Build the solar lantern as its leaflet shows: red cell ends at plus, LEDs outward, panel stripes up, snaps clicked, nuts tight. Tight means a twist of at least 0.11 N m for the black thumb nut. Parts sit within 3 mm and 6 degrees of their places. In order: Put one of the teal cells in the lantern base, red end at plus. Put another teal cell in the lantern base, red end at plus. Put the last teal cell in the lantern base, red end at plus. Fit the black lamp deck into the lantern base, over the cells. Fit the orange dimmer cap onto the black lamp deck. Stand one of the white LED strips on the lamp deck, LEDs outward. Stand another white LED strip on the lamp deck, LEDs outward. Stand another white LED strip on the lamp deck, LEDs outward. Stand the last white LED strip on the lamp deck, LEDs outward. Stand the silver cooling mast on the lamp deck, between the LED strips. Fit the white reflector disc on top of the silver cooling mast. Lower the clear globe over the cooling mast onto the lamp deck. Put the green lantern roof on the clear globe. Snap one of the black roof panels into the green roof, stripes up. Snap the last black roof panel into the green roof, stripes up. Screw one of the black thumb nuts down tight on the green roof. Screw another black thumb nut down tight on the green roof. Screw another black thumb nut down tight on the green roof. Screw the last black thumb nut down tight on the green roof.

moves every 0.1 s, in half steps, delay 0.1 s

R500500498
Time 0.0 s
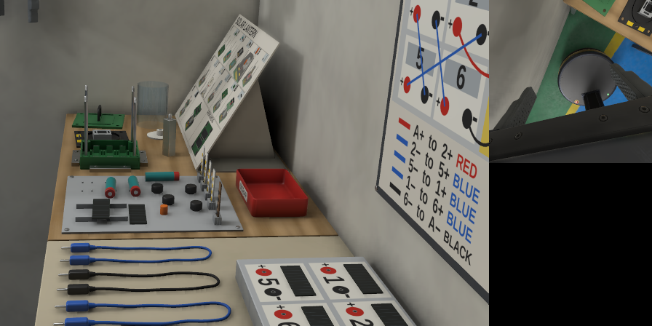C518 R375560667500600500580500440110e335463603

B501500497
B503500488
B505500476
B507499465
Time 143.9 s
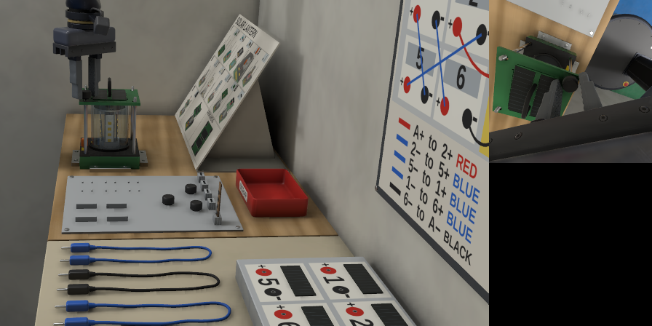C518 R429584592500600500453500412027e373463585

R500500500500382500500
R500500500498382500500
R500498498498382500500
R498500500500384500500
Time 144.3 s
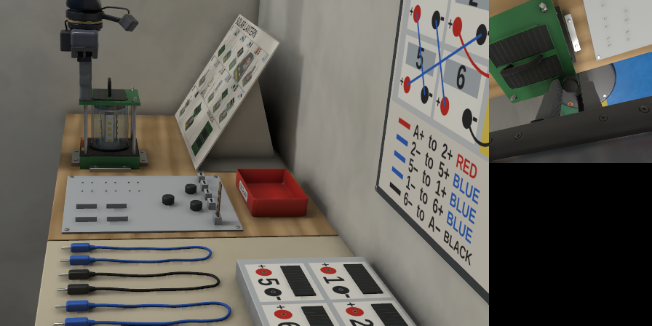C518 R430584592500600500538500408027e373463586

R498500500500384500500
R498500500500382500500
R500498498500384500500
R500498498498382500500
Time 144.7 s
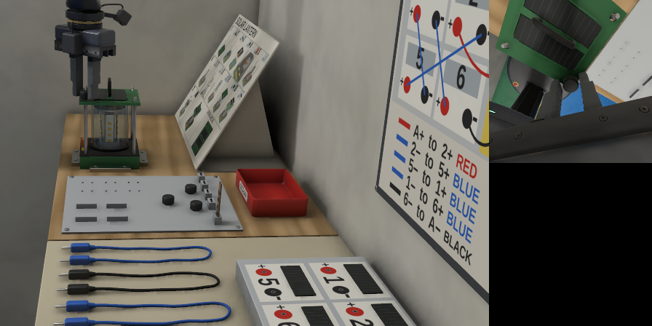C518 R429584592500600500596500470027e373463585

R500500500498384500500
R498500500500382500500
R498500498500384500500
R498500498500390500487
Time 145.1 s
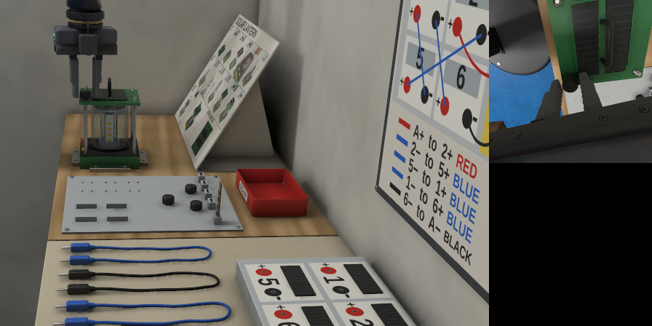C518 R429584592500600500584500554027e373463585

R500500500500428500500
R500498500500476500500
R500498500500540500500
R500498500500592500500
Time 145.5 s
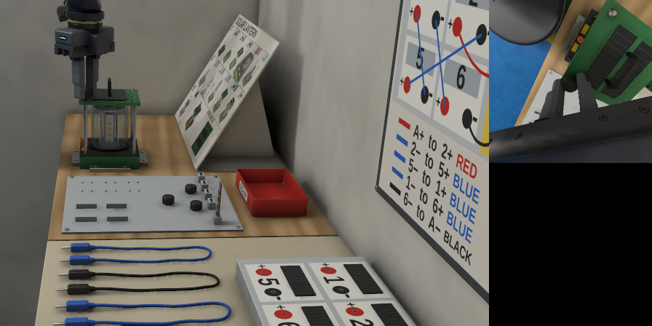C518 R429584592500600500555500584021e373463586

R500498500500614500500
R500498500500618498500
R500498500500616498500
R500498500500618500500
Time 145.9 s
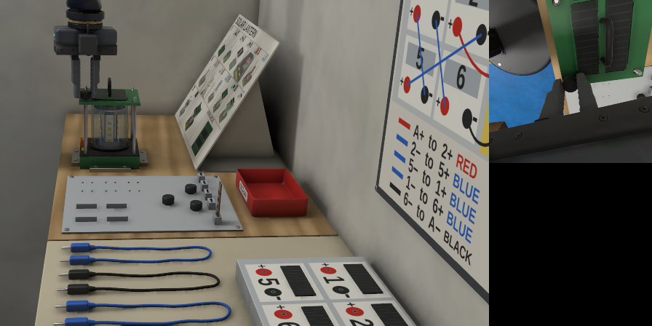C518 R429584592500600500599500512020e373463586

R500498500502618500500
R500498498500616498500
R500498498500616500500
R500498500500618500500
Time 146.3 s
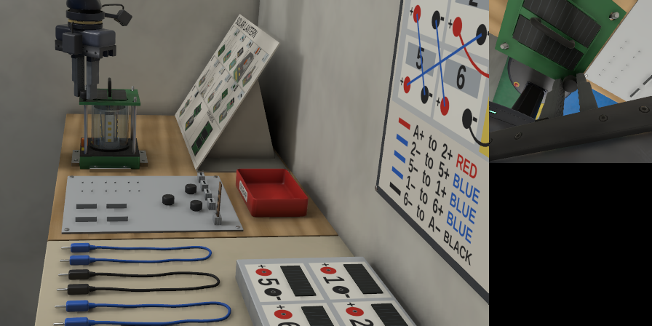C518 R430584592500600500573500431020e373463586

R500498500500616498500
R498498500500618498500
R498500498502618500500
R500498498500618500500
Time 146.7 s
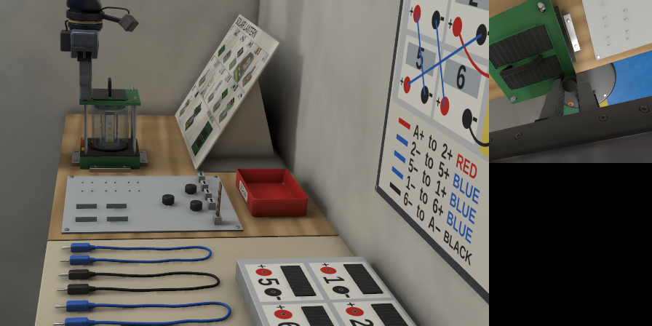C518 R430584592500600500505500400020e373463586

R500498498500616500500
R500498500500616498500
R498498500500618498500
R498498500500618500500
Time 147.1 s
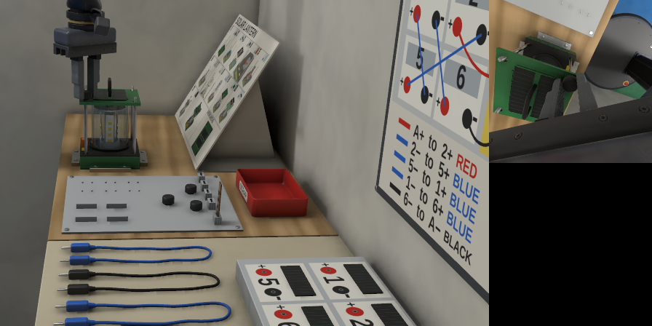C518 R430584592500600500419500441020e373463586

R498498498502618500500
R500498498500618500500
R500498498500616500500
R500498500500616498500
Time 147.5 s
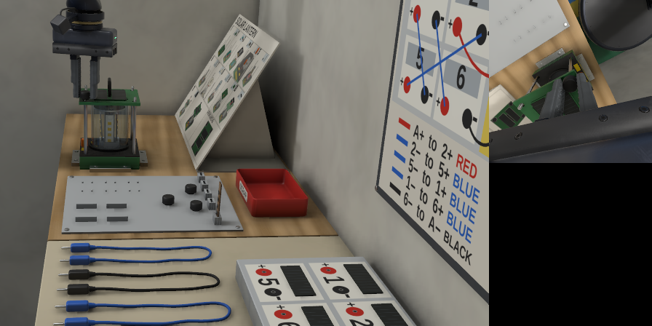C518 R430584592499600500403499525020e373463585

R498498500500618498500
R498498500500610500510
R500498500500572500507
R500498500500530500500
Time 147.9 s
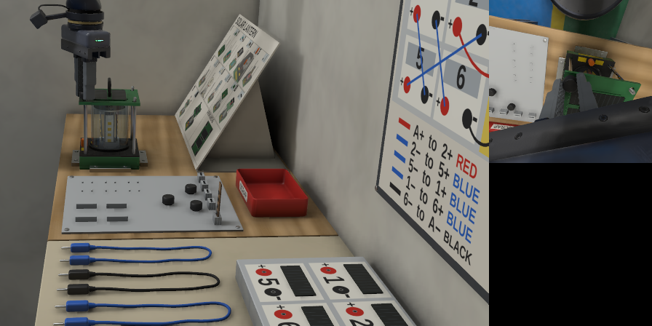C518 R430584592500600500451500587027e373463586

R498500500500508500500
hold
hold
hold
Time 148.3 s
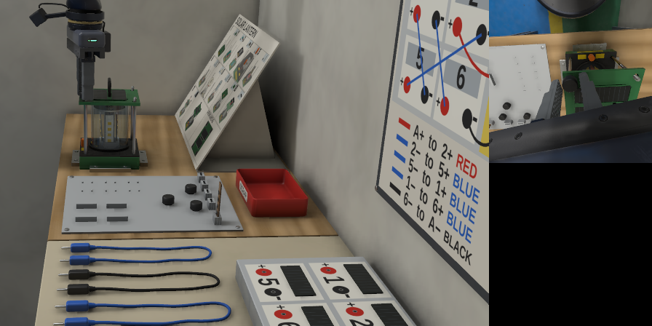C518 R429584592500600500458500591027e373463586

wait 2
R500500498500452500500
R500500498500402500500
R500498498500384500500
R500498500500384500500
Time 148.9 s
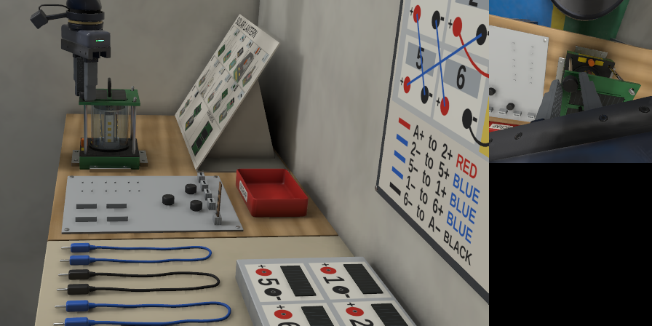C518 R430584592500600500422500562027e373463586

R500500500500382500500
R500500500500382500500
R498500498500384500500
R498498498500384500500
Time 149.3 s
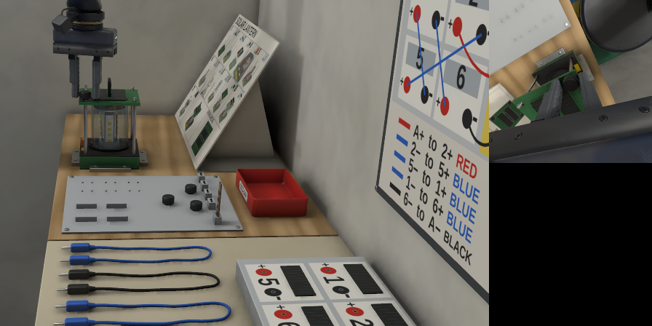C518 R430584592500600500401500490027e373463586

R500498500500382500500
R500500500500384500500
R500500500500384500500
R500500500500384500500
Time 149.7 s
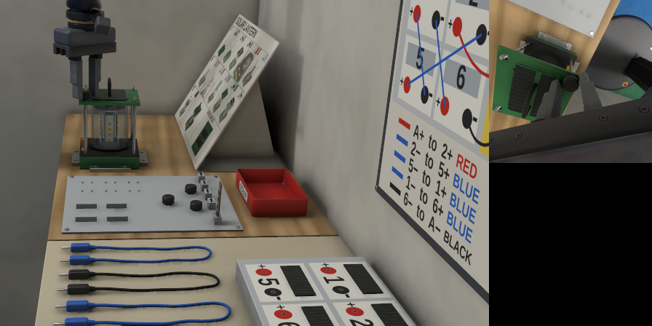C518 R430584592500600500453500412027e373463586

R500500500500382500500
R498500500500382500500
R498498498498382500500
R500498498498382500500
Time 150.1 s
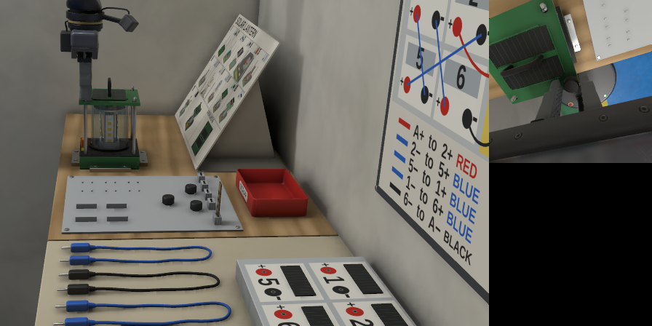C518 R430584592500600500538500408027e373463586

R500500500500384500500
R500500500500384500500
R498500500500384500500
R498498500500384500500
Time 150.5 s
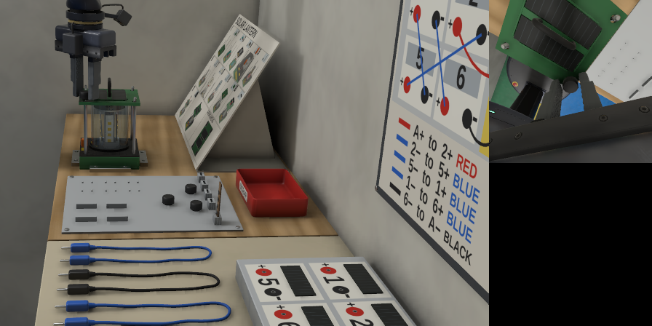C518 R430584592500600500595500469027e373463586

R498498498498382500500
R500500498498382500500
R500500500500382500500
R500500500500392500487
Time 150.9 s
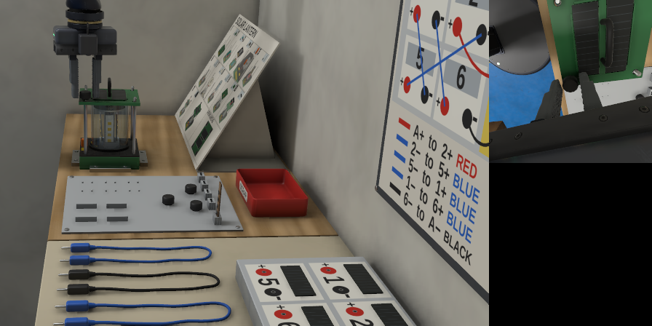C518 R430584592500600500584500555027e373463586

R498498498500430500500
R498500498500478500500
R500500500500540500500
R500500500500590500500
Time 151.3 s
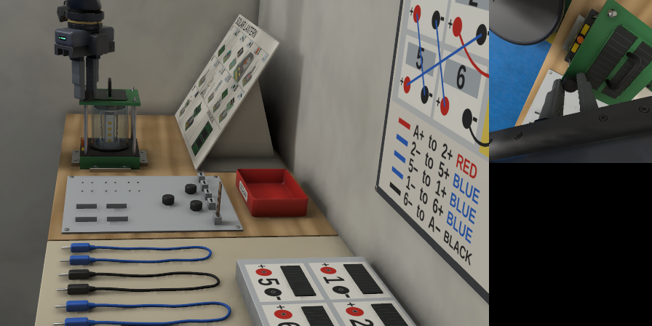C518 R429584592500600500558500581021e373463586

R500500500500614500500
R500500500500618500500
R500500500500618500500
R500500500500616500500
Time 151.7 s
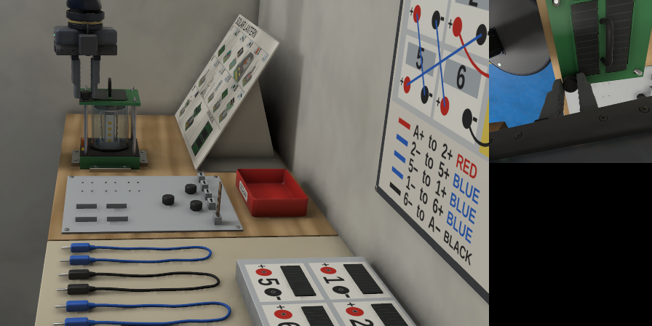C518 R430584592500600500599500512021e373463586

R500500500502616498500
R500500500502618498500
R500500500500618500500
R500500500500618500500
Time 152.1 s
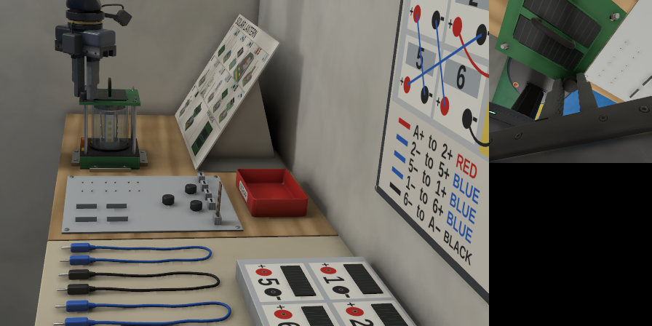C518 R430584592500600500573500431021e373463586

R500500500500618500500
R500500498502618500500
R498500498500616500500
R498500498500616500500
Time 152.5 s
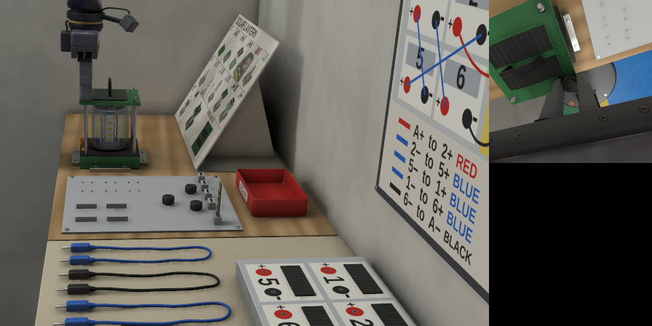C518 R430584592500600500494500400021e373463586

R498500500500618498500
R498500500500618498500
R498500500502618500500
R500500500502618500500
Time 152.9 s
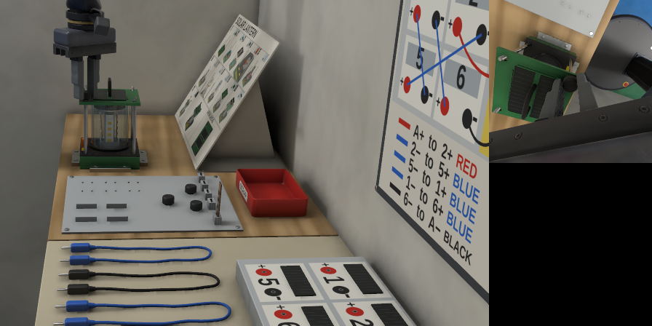C518 R430584592500600500419500441021e373463586

R500500500500616500500
R500500500500618500500
R500500500500618498500
R500500500500618498500
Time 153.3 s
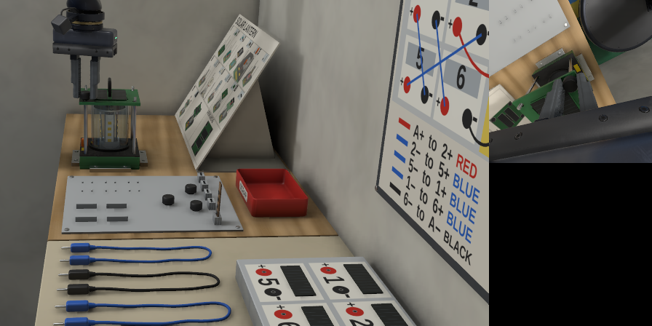C518 R429584592499600500403499525021e373463586

R500500500500616500500
R500500500500610500510
R500500500500572498507
R500500498500522498500
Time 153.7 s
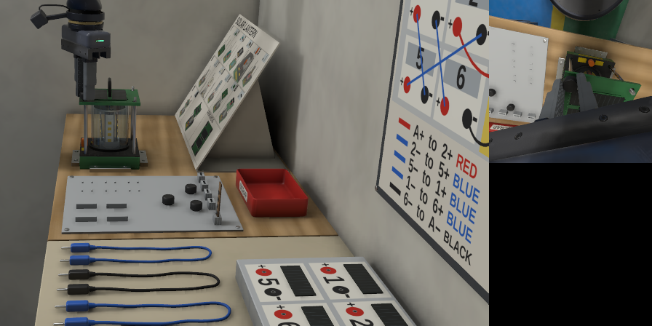C518 R430584592500600500451500587027e373463586

R498498498500460500500
R498498500500410500500
R500500500500386500500
R500500498500382500500
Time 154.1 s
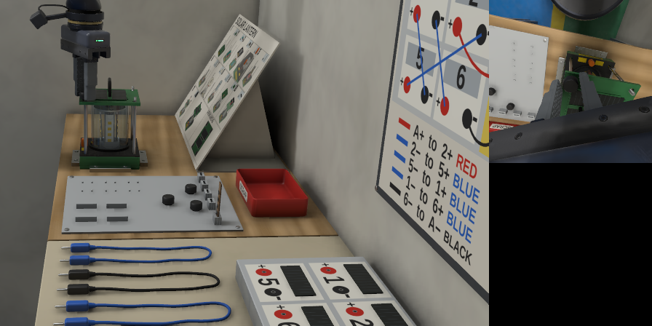C518 R429584592500600500422500562028e373463586

R500500498500382500500
R500498500500384500500
R500500500500384500500
R500500500500384500500
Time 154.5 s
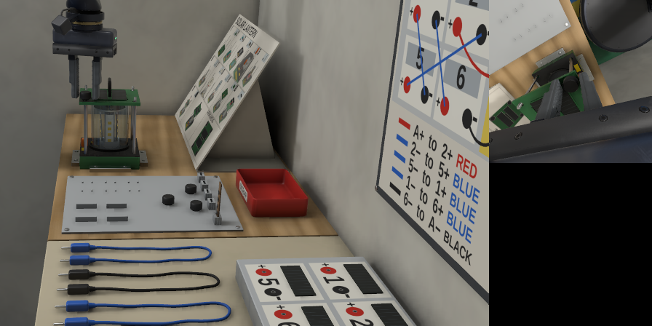C518 R430584592500600500400500490028e373463586

R498500498500382500500
R498498498500382500500
R500498500500384500500
R500500500500382500500
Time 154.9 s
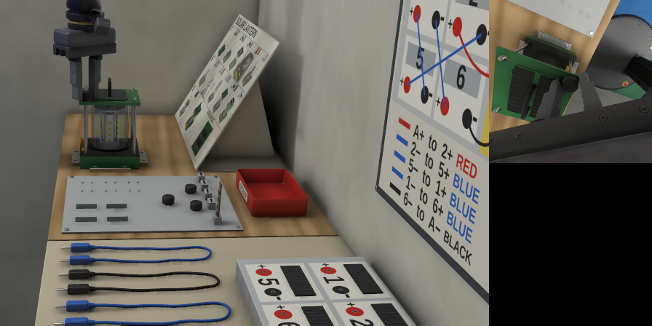C518 R430584592500600500444500417028e373463585

R500500500498382500500
R498500500498384500500
R498500500500382500500
R500500500500382500500
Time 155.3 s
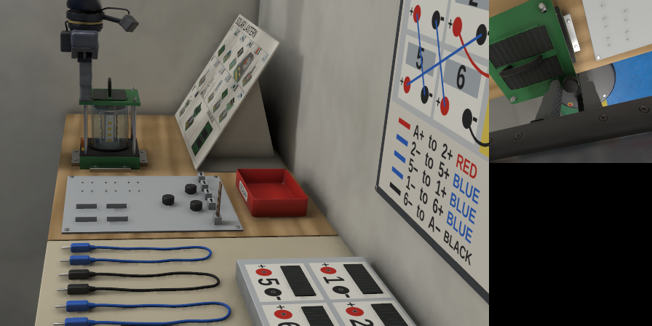C518 R430584592500600500527500404028e373463586

R500498498500382500500
R500498500500382500500
R498500500500384500500
R498500500500384500500
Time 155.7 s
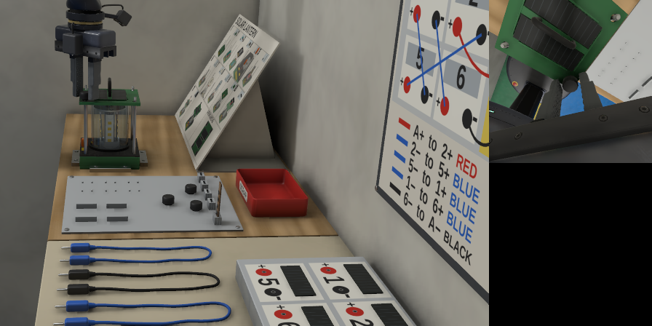C518 R430584592500600500595500470028e373463586

R498500498500382500500
R500498498498384500500
R500498498498384500500
R500500500500390500487
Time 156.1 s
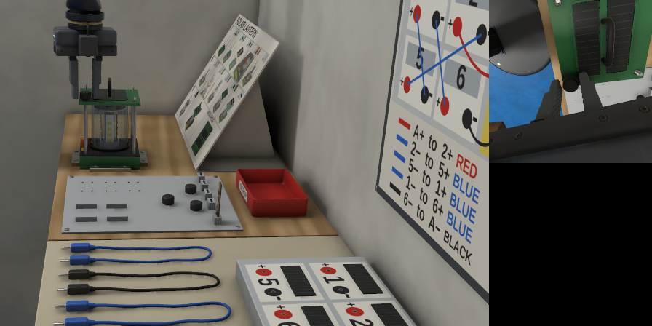C518 R430584592500600500584500554028e373463586

R498500500500430500500
R498500500500470500500
hold
hold
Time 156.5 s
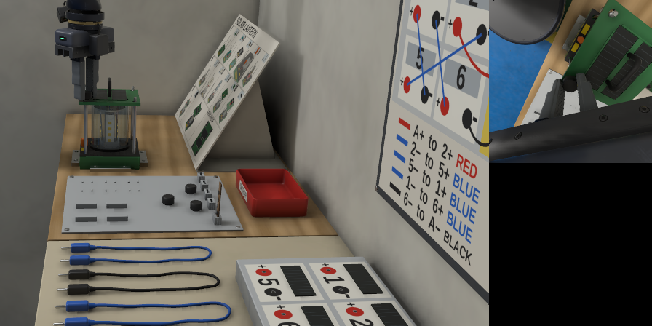C518 R429584592500600500553500585020e373463586

R500498498500500500500
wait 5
R498498498
hold
hold
R498498500500548500500
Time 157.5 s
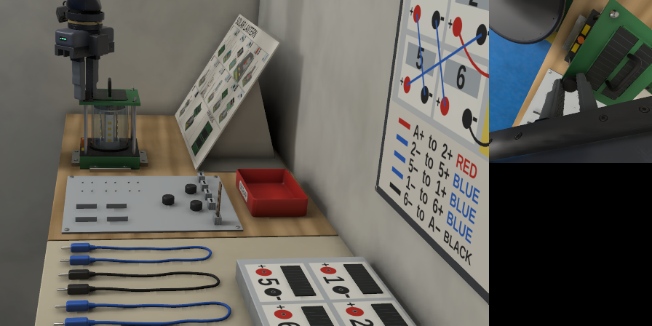C518 R430584592500600500553500585020e373463586

R498498500500598500500
R500498500500616500500
R500498498500618500500
R500498498500618500500
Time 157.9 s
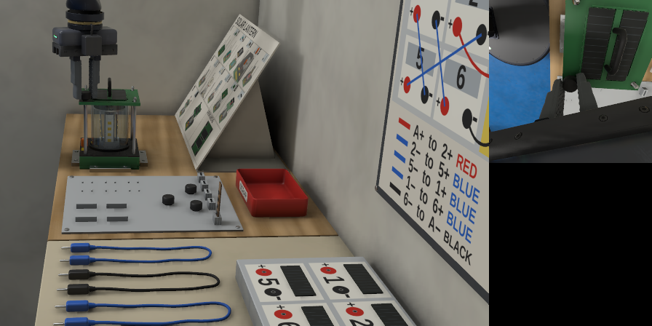C518 R429584592500600500594500533020e373463586

R500498500500616498500
R500498500500616498500
R500498500502616500500
R500498498502618500500
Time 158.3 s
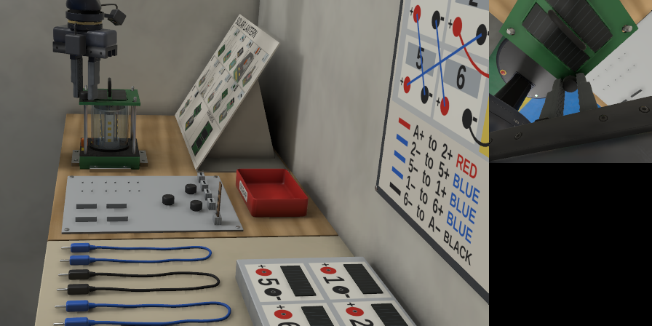C518 R429584592500600500586500449020e373463586

R500498498500616498500
R500498500500618500500
R500498500500618500500
R500498500500618498500
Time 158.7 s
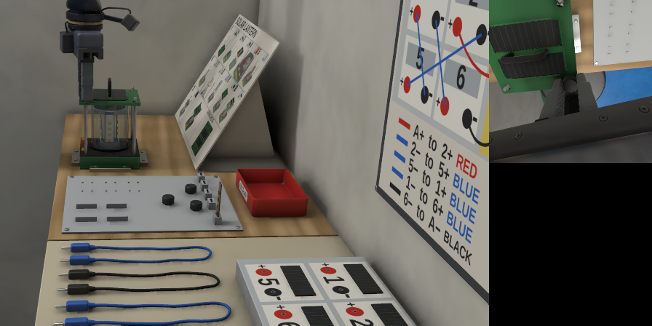C518 R430584592499600500515500401020e373463586

R498498500500618498500
R498498498500616500500
R500498498500618500500
R500498498500616500500
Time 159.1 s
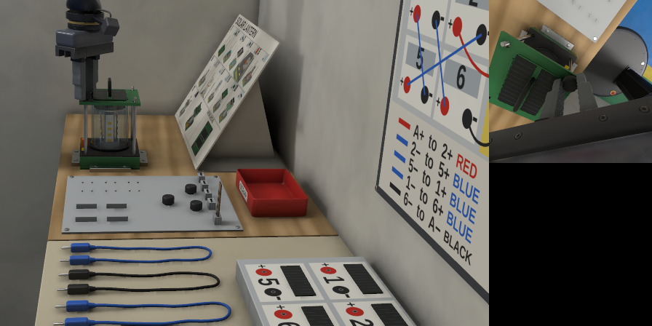C518 R430584592500600500434500425020e373463586

R498498500500616500500
R498498500500618498500
R498498500500618498500
R498498500502616500500
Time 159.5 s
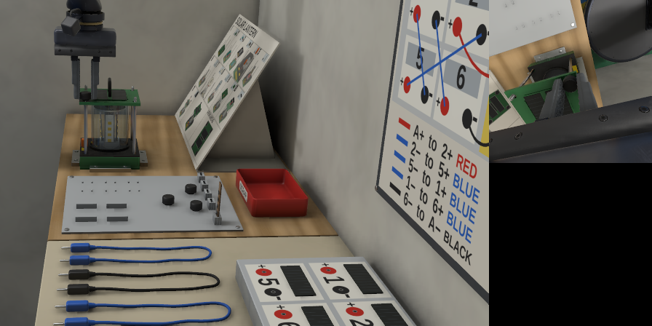C518 R429584592500600500400500503020e373463586

R500498498502616500500
R500498498500618500500
R500498500500610500510
R498498500500572498507
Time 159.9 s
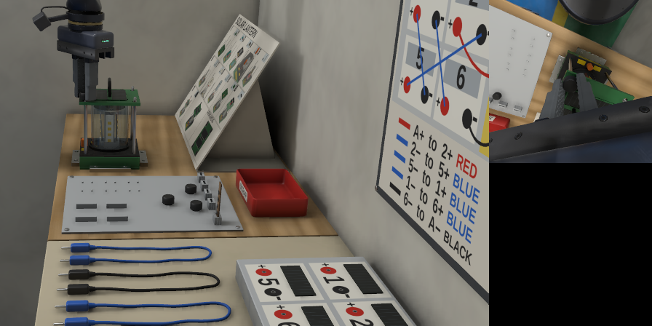C518 R430584592499600500438500578021e373463585

R498498500500522500500
R498498498500460500500
R500500498500408500500
R500500500500386500500
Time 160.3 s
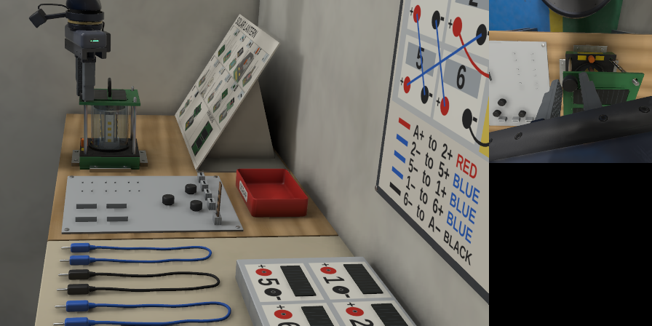C518 R429584592500600500436500577027e373463585

R500500500500384500500
R500500500500382500500
R500500498500384500500
R500498498500384500500
